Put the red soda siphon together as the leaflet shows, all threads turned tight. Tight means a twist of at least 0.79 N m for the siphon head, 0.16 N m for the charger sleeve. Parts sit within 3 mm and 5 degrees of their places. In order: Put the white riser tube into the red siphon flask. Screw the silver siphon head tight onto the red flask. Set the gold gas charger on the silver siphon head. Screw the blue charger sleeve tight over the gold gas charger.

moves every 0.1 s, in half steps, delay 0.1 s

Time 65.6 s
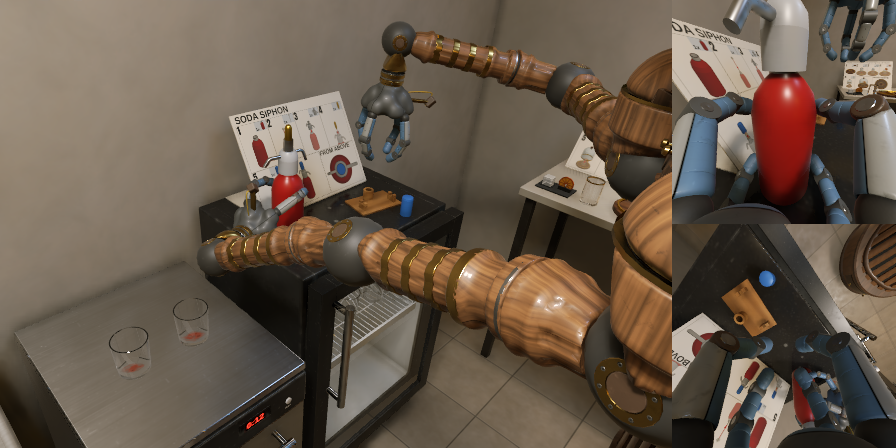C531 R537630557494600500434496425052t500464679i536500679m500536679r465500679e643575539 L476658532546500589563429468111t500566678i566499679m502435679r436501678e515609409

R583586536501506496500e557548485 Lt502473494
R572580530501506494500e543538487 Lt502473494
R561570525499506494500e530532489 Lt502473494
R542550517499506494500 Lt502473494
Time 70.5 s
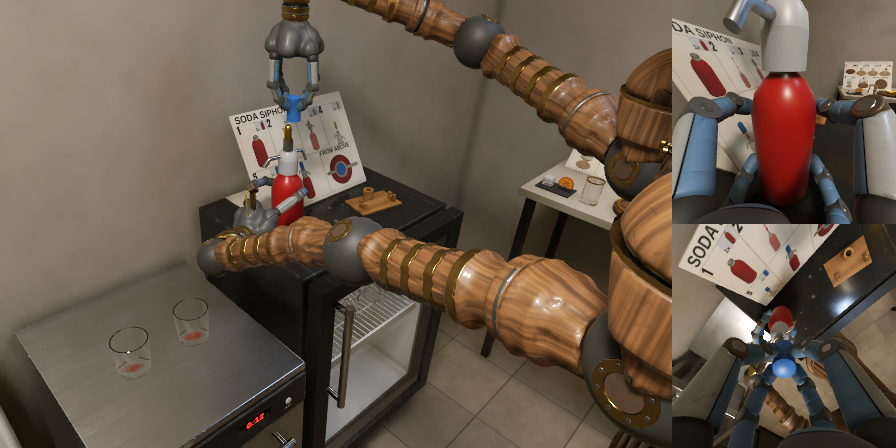C531 R478590536500600499571499430028t500477679i523500679m500524679r476500679e580549526 L476658532546500589563429468111t500566678i566499679m502435679r436501678e515609410

R494490487502500500500 Lt502473494
Lt502473494
Lt502473494
Lt502473494
Lt502473494
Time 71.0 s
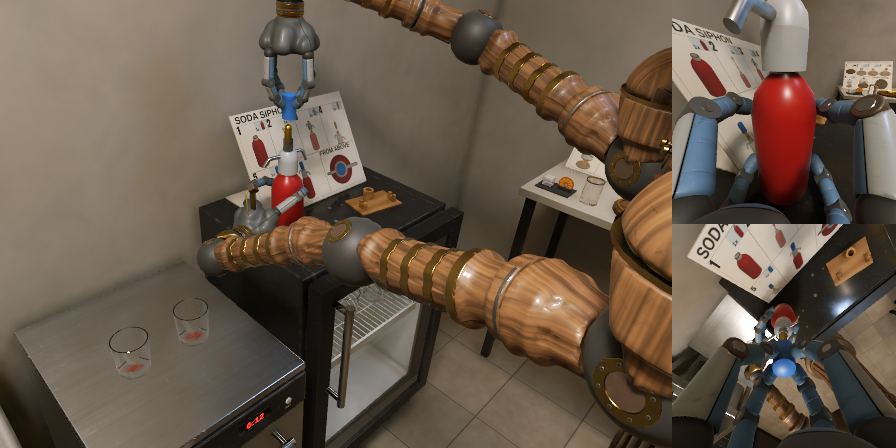C531 R477589534500600500572500431028t500477679i523500679m500524679r476500679e577547524 L476658532546500589563429468111t500566678i566499679m502435679r436501678e515609409

Lt502473494
R503498494 Lt502473494
R503500494 Lt502473494
Lt502473494
Lt502473494
Lt502473494
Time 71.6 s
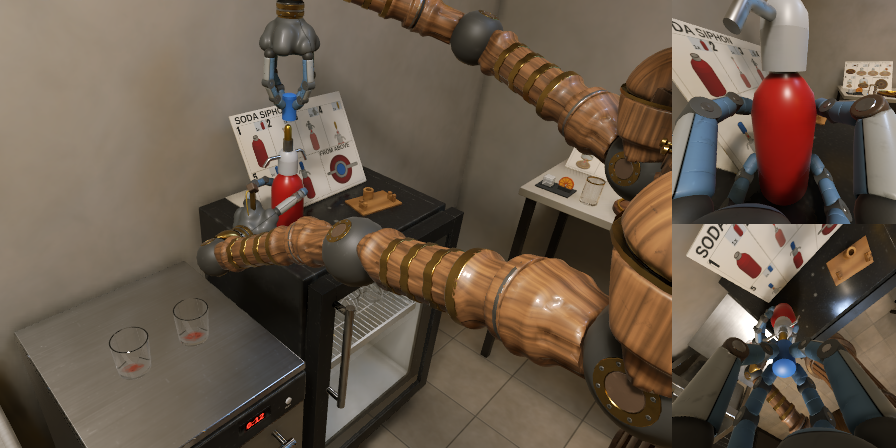C531 R477589534500600500572500431028t500477679i523500679m500524679r476500679e577547524 L476658532546500589563429468111t500566678i566499679m502435679r436501678e515609409

Lt502473494
R501500496 Lt502473494
R501508496 Lt502473494
R500520498 Lt502473494
R500534498 Lt502473494
R500542498 Lt502473494
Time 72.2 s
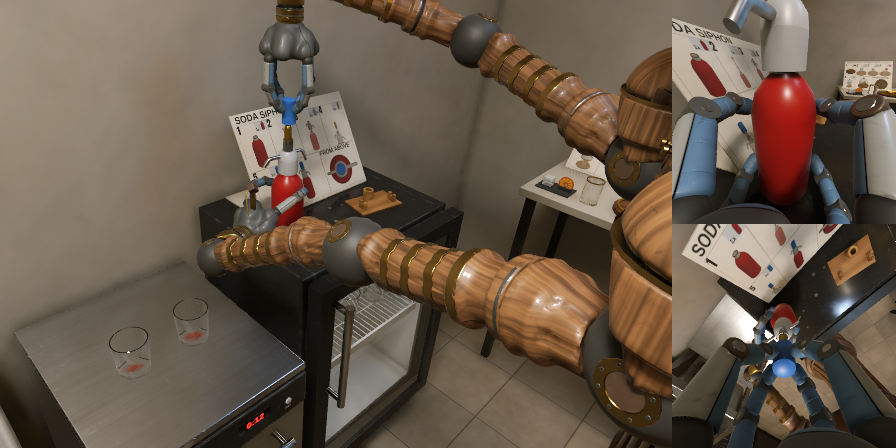C531 R477592534500600500572500431028t500477679i523500679m500524679r476500679e577549525 L476658532546500589563429468111t500566678i566499679m502435679r436501678e515609409

R500544500498500500500 Lt502473494
R500542498t500507497i487499494m499488494e496522501 Lt502473494
R500534498e494520501 Lt502473494
R501520496e496516499 Lt502473494
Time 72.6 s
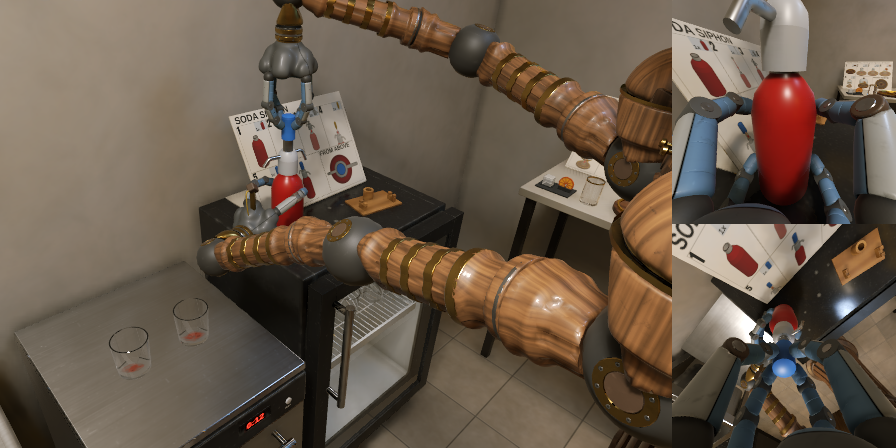C531 R476603534501600499572499431028t500477679i523500679m500524679r476500679e578554526 L476658532546500589563429468111t500566678i566499679m502435679r436501678e515609410

R501512496 Lt502473494
R501504496500514500500 Lt502473494
R500502498500538500500 Lt502473494
R500502498500562500500e497490495 Lt502473494
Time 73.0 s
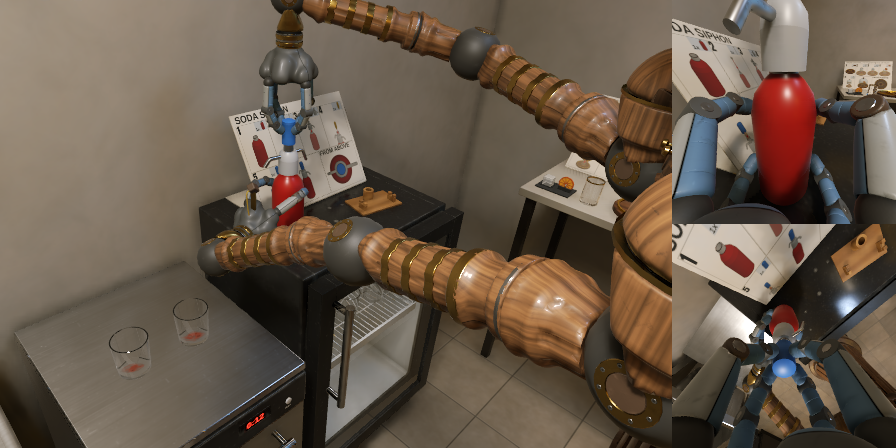C531 R477605534500600499566499425027t500477679i523500679m501524679r476501679e578556527 L476658532546500589563429468111t500566678i566499679m502435679r436501678e515609410

R500504498500584500500 Lt502473494
R500502498500594500500e494496497 Lt502473494
R500502498500598500500 Lt502473494
R500502498500598500500e496496497 Lt502473494
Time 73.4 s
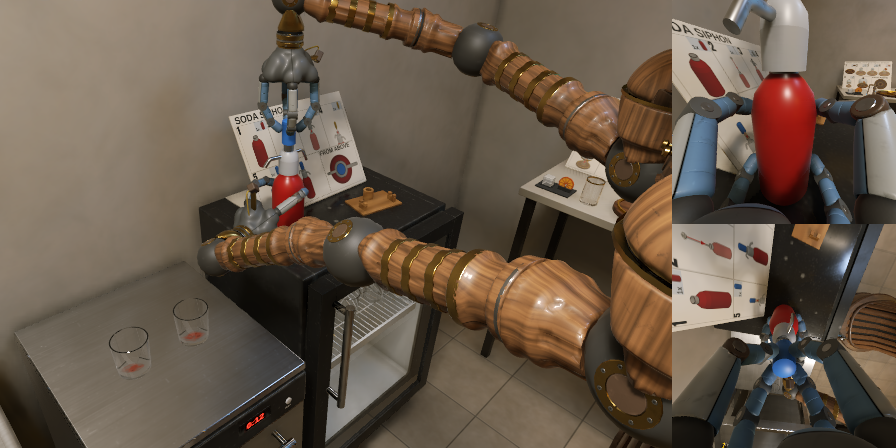C531 R477605534500600499519499402027t500477679i524500679m501524678r476501679e579553527 L476658532546500589563429468111t500566678i566499679m502435679r435501678e515609410

R500502498500594500500 Lt502473494
R500502498500594500500e492500497 Lt502473494
R500502498500596500500t500508496i486500493r512498494 Lt502473494
R500502498500596500500e495492495 Lt502473494
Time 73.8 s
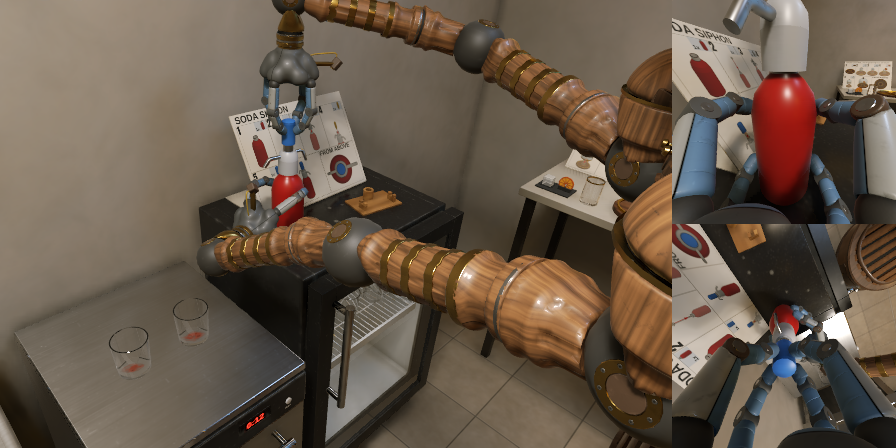C531 R477605534499600500442499418027t500477679i524499679m501524678r476501679e580552527 L476658532546500589563429468111t500566678i566499679m502435679r435501678e515609409

R500502498500596500500 Lt502473494
R500502498502598500500 Lt502473494
R500502498502598500500e490500496 Lt502473494
R500502498500598500500e493494495 Lt502473494
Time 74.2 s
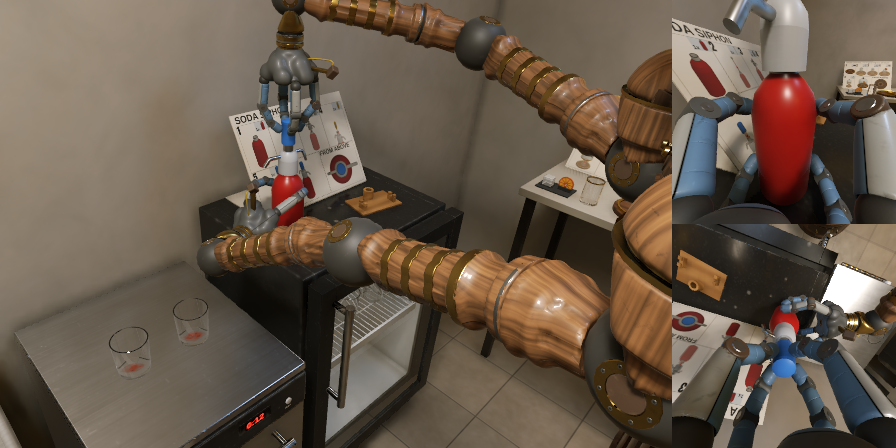C531 R477605534500600501403500477027t500476679i523499679m501524678r476500679e580550526 L476658532546500589563429468111t500566678i566499679m502435679r435501678e515609410

R500502498500598502500 Lt502473494
R500502498500598502500e492498497 Lt502473494
R500502498500596500500 Lt502473494
R498502498500596500500e489492492 Lt502473494
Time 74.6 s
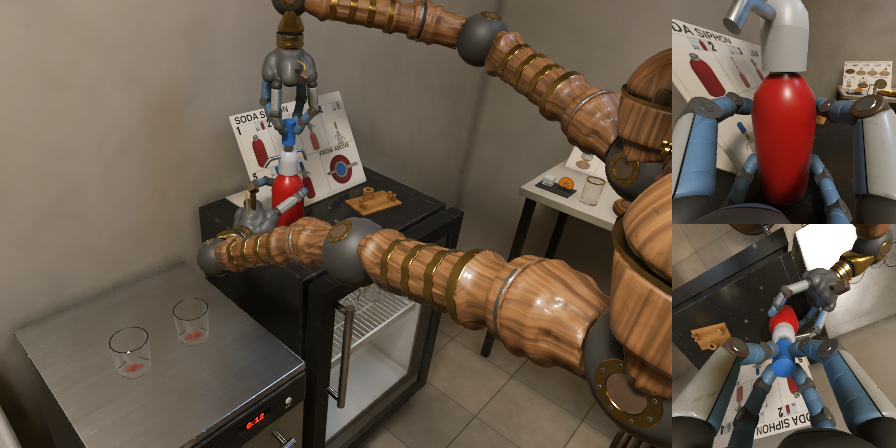C531 R477605534500600501408499540027t500476679i523499679m501524678r476500679e581548526 L476658532546500589563429468111t500566678i566499679m502435679r435501678e515609409

R498502498500598500500 Lt502473494
R500502498502598500500e489496494 Lt502473494
R500502498502598502500 Lt502473494
R498502498500598502500e491494494 Lt502473494
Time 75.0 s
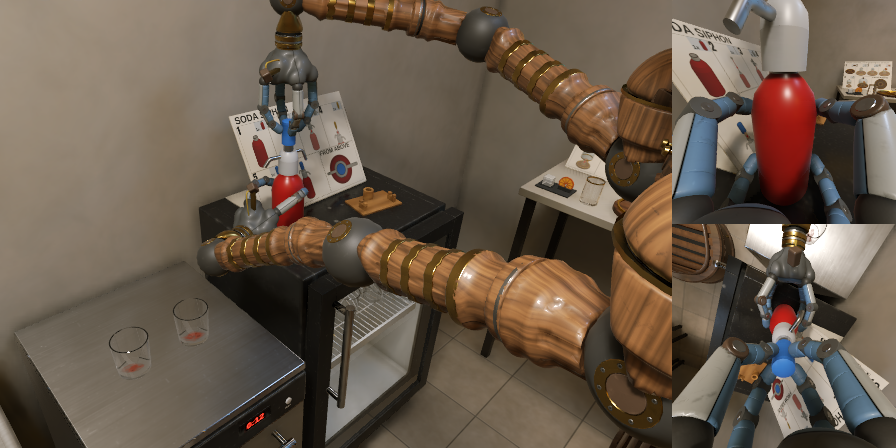C531 R476605534501600501467499594027t500476679i523499679m500524678r476500679e580546525 L476658532546500589563429468111t500566678i566499679m502435679r435501678e515609409

R498502498500596500500 Lt502473494
R498502498500596500500e489492492 Lt502473494
R498502498500598500500 Lt502473494
R500502498502598500500 Lt502473494
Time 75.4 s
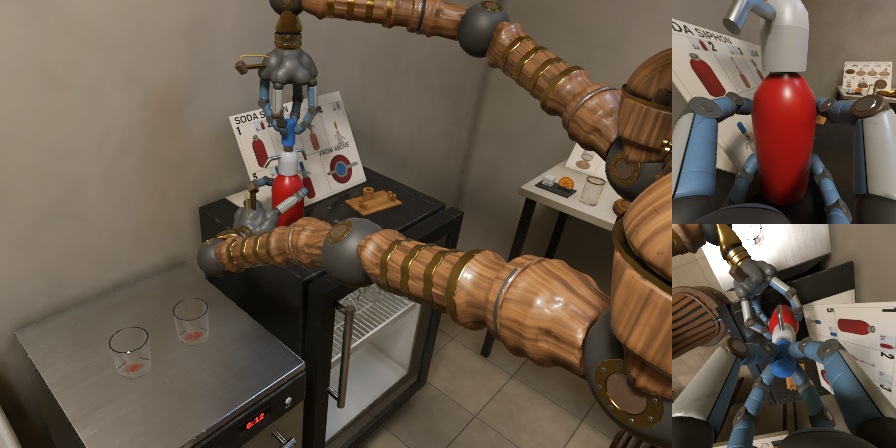C531 R476605534501600500538499592027t500476679i523500679m500524678r476500679e580543524 L476658532546500589562429468111t500566678i566499679m502435679r435501678e515609409

R500502498502592500500t500505498i492500496m500493497r508499497e493494493 Lt502473494
R500502498500580502500t500501499i498500499m500498499r502500499 Lt502473494
R500502498500560500500t500499500i501500500m500501500r499500500 Lt502473494
R498502498500530500500t500498500i501500500m500501500r499500500 Lt502473494
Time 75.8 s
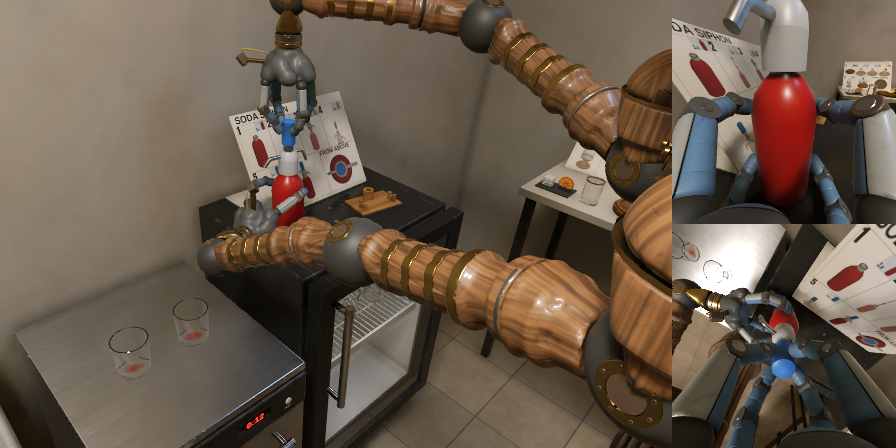C531 R476605534501600500586499552029t500476679i524500679m500525679r475500680e580540523 L476658532546500589562429468111t500566678i566499679m502435679r435501678e515609410

R498502498502500500500t500498500i502500500m500502500r499499500 Lt502473494
R501500496502470502500t500497500i503500500m500502500r498499500e496508501 Lt502473494
R501498494500446502500t500495500i507500500m500506500r495499499 Lt502473494
R501498496500424502500m500506500r495500499 Lt502473494
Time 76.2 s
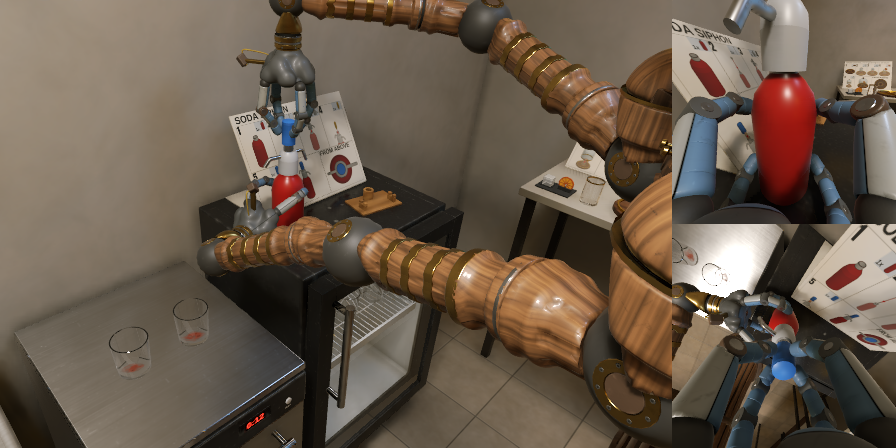C531 R476606534501600500584499554034t500473679i525500679m500527679r473500680e580541523 L476658532546500589563429468111t500566678i566500679m502435679r435501678e515609410

R501498496500408500500t500497500m500504500r497500499 Lt502473494
R503498496500404500500m500501500 Lt502473494
R503498496500404500500m500499500e490518500 Lt502473494
R503498496500404500500 Lt502473494
